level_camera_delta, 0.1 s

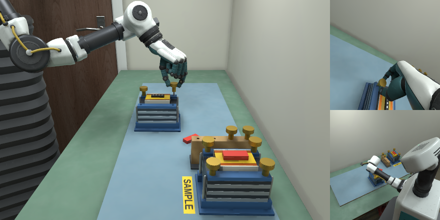R 24 264 785, 0 100 0, 96 0 -29, 10, tips 15 30 124, 16 63 125, 7 45 63, -10 43 56, -22 42 51. Base. Camera 398, -1 41 91, 100 1 0

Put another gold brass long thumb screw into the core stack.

R499501500500500500490t501513497i502486496m500500500r500500500l500500500 B500500500
